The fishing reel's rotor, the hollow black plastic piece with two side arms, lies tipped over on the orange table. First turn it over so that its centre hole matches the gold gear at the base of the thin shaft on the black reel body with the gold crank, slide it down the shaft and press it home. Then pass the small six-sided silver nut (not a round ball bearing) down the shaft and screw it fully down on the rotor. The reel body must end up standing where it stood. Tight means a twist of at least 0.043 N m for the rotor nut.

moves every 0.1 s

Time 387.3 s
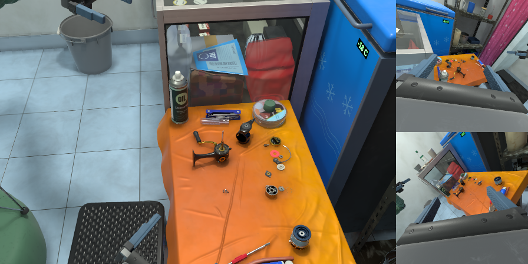C545 R494638325545524586578538449110e375700245 L449615470588520458458496410110e334651589

R499499500 L499499500
R500499502
R501500506499500500491
R503502514497500500500
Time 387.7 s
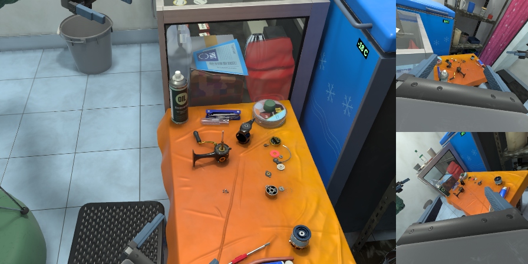C545 R494638327545525586578537449101e375700245 L449615470588520458458496410110e333651589

R506504525495499501487
R510508537492499501500
R512510546490499501487e532492516
R513511551489498501500
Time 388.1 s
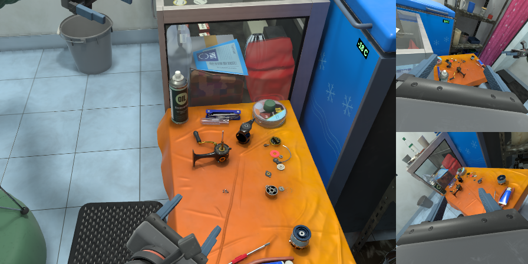C545 R499642343542536583578532446075e384697249 L449615470588520458458496410110e334651589

R514512554489498502487
R515512555488499502500
R515512554488499501487e540492532
R515511554488499501500e540493536
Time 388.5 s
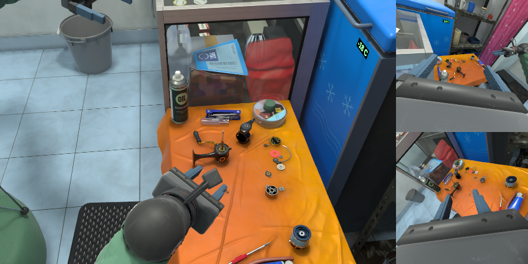C545 R506648366539551577579525443049e401693259 L449615470588520458458496410110e334651589

R515512554489499502497
R515511553489499502500
R515512553489498501500
R515512552488498501500
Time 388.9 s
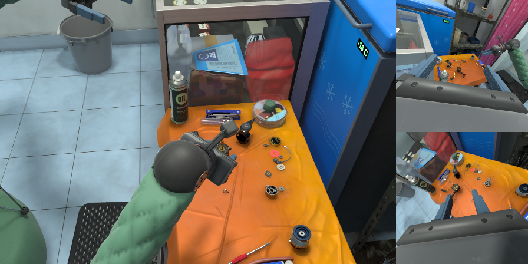C545 R513654389536563568580517442046e417688275 L449615471588520458458496410110e333651589

R515512554488499502500
R514511553488499502500e532487549 L499498499
R514511553489499501500
R515511551489499501500
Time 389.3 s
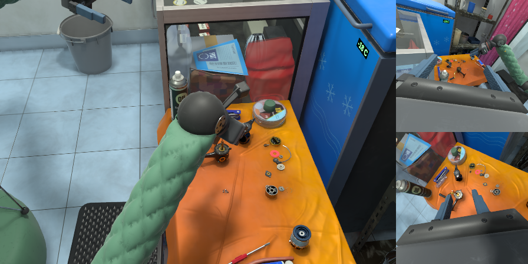C545 R519660412533575557580509441046e431682295 L449615471588520458458496410110e333651589

R515511551489498501500
R515513551489498501500
R514517547490499501500
R513524540492500501500e511495545
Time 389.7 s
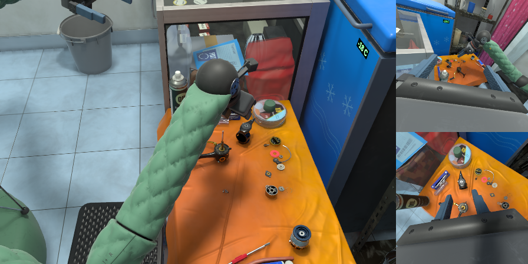C545 R526667434530584545581502442046e441673315 L449615471588520458458496410110e334651589

R512531531495500501500
R510535522
R508534515499500499500
R505525508
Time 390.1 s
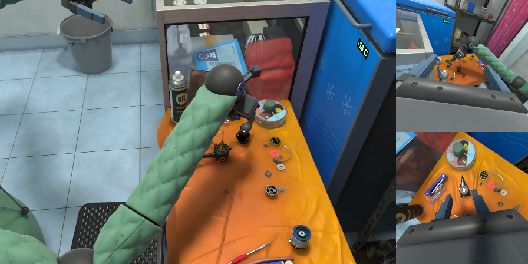C545 R530681443530586542582500442046e441675325 L449615471588520458458496410110e334651589

R502516505
R501506501
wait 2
R500498499
hold
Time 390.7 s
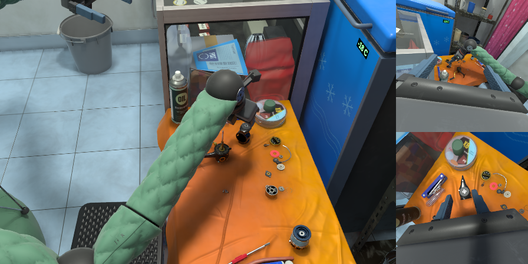C545 R531685444530586542582500442046e441677326 L449615471588520458458496410110e334651589

hold
R499497498
R499496498
hold
hold
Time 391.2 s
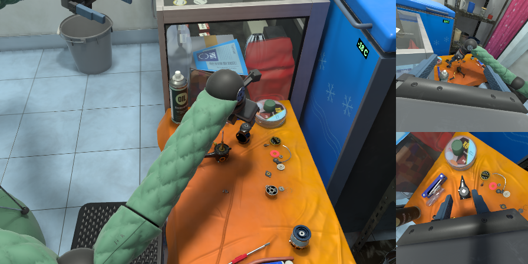C545 R531684443530586542582500442046e441677326 L449615471588520458457496410110e334651589

hold
R500501500
R501504500
R502509501
R504513502
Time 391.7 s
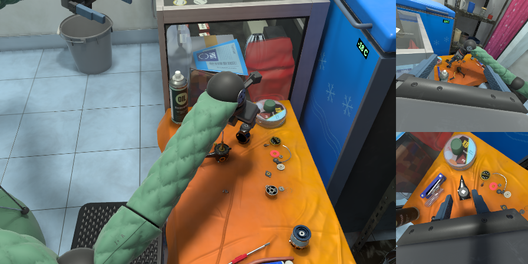C545 R532686444530586542581500442046e441678327 L449615471588520458458496410110e334651589

R504516503500499501500
R504515503500499501494
R503512504
R503509504
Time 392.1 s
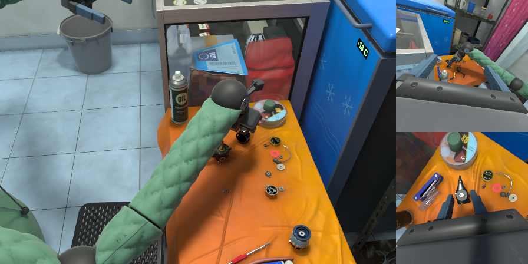C545 R533693445529586542582500443040e440679329 L449615471588520458458496410110e334651589

R502505502
R500502501
hold
hold
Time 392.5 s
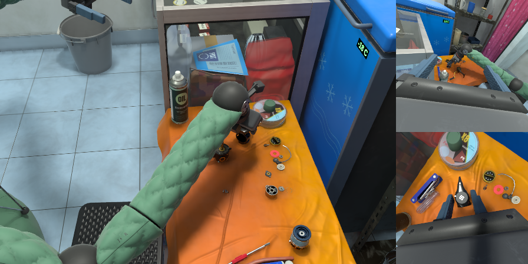C545 R534695446529586542582500443040e440680330 L449615471588520458458496410110e334651589

R500498499501500500460
hold
hold
hold
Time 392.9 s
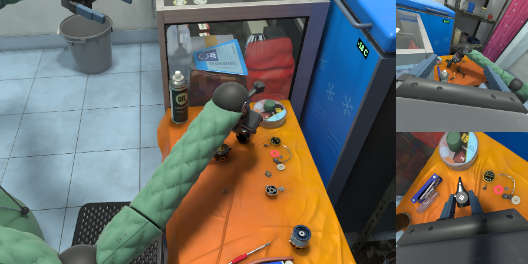C545 R534695446529586543582501443031e440680329 L449615471588520458458496410110e334651589

hold
hold
hold
R499498500
R498498500
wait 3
R499494500e500502507
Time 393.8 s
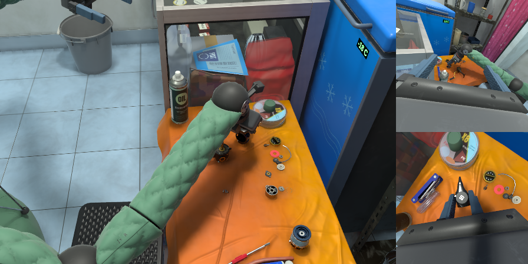C545 R534695446529586543582501443031e440680329 L449615471588520458458496410110e334651589

R499489500
R499478499
R500466499
R500454499500500499500
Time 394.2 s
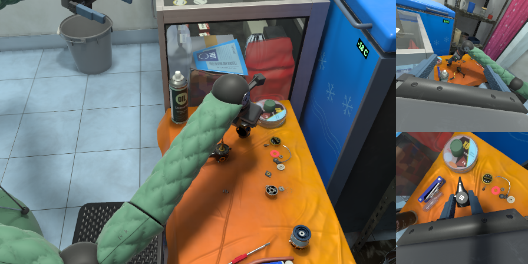C545 R534687446529586543582501443031e441677330 L449615471588520458458496410110e334651589

R500447498
R499447495502498498500e508481502 L502499496499501499500
R497453492504496496500e503490496 L505499492498502498490
R496466485508493493500 L513501484495503497500
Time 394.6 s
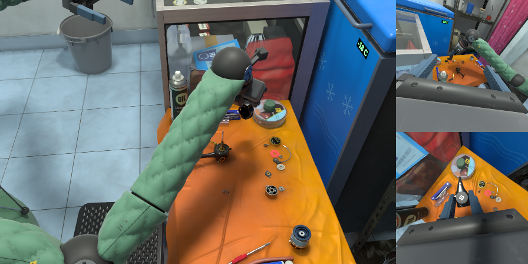C545 R533667445531584546584499445031e444669328 L450615469588518456456495410110e336653588

R495476480512490491500 L521502476491506495477
R493488474515487489500 L530504466487508494500
R491493472517485487500 L535503461485510492486e542559463
R490494470518484486500 L537504459484511491500e542561456
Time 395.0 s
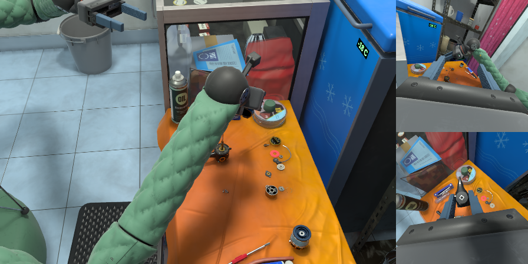C545 R531660435533568566591495460031e438678314 L462617456583503445446484418073e351672577

R489494469518484486500 L538504458484511491487e540558452
R489494469518484486500 L537504458484510491500e538550451
R489494467518484486500 L537505458484510490486e535542452
R488495466518483488500 L535509459486510490500e532532457
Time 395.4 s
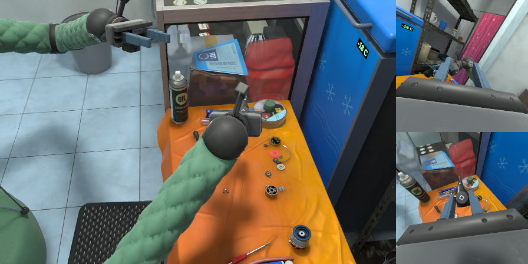C545 R526658422526542587596483479031e427692302 L478620439573478435431475432045e367692557

R486496464517481491500 L532514459488510491500
R484498463514479496500 L525522461494507492500
R481497460511477501500e492511500 L520529461500505491500
R480498458509476504500e498503501 L515536462505504491500
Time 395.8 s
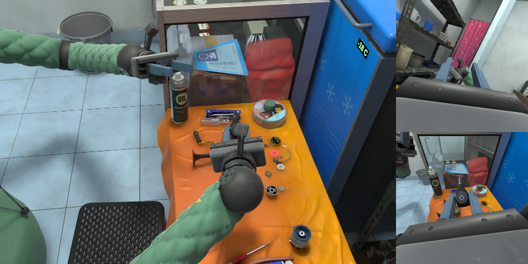C545 R520657406501522598598478504031e420700298 L490629422561463430421478443045e378698544

R479499456507475506500e502497501 L513541463507503492500
R479499455506474507500 L511543464509502492500
R479499456506474507500 L510544463509502492500
R482499461505477507500 L510543463509502492500
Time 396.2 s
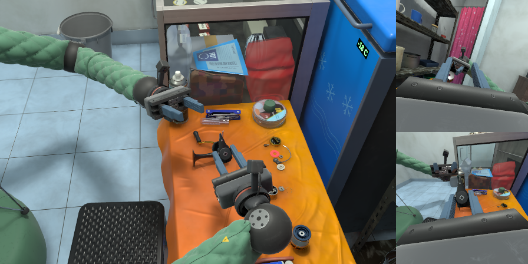C545 R512657388465510593592485536031e421698296 L496647406553464423417495445045e385697539

R486499469504482505500 L510542465509502492500
R491498480503488503500 L509535470508501493500
R494498489502493502500 L507527477506501495500
L504517485504501497500
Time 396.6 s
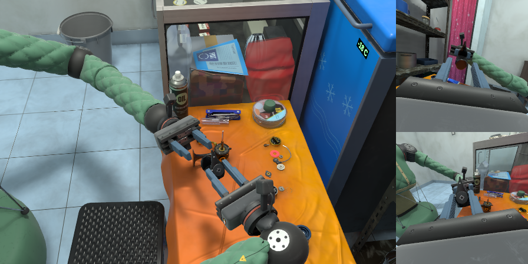C545 R508657378448504585585488552031e422696296 L500663393548468419416509446045e391697532

R498499499 L502509492503501498500
L500503497
hold
hold
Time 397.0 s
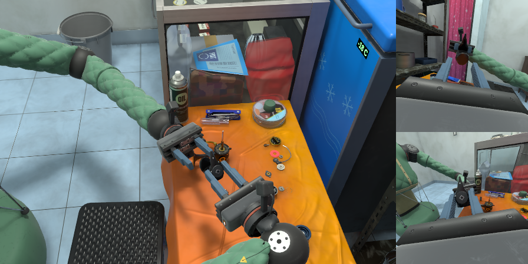C545 R507657378448504585584488553031e422696296 L501666391547469417416512448045e393696531

hold
hold
hold
R499498502 L498497501
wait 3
L500497499
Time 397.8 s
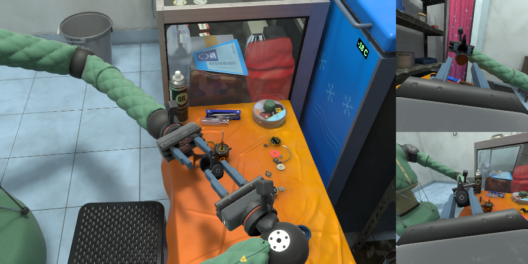C545 R507657378447504585584488553031e422696297 L500666391547469417416512447045e393696531

L502496496
L505495492
L506495488500500501496
L506495488
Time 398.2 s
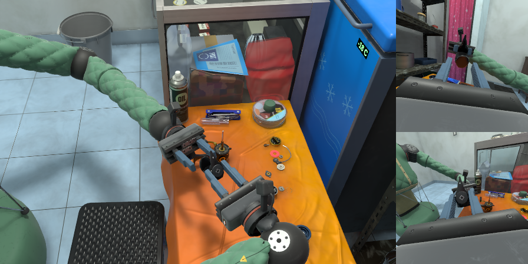C545 R507657378447504585584488553031e422696297 L502665388547469417416511448045e395696528

L506495490
L504495494
L501496497
L500498499
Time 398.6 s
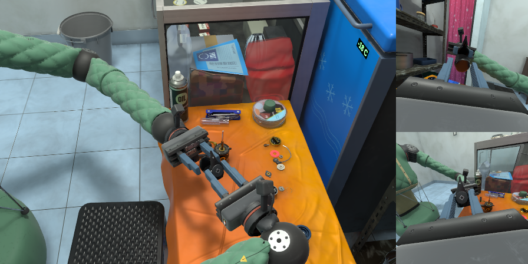C545 R507657378447504585584488553031e422696297 L504663385547469417416511448041e398695526

L499499500500500500460
L499499501500500500460
L500498501500500500490
L500498501500500500490
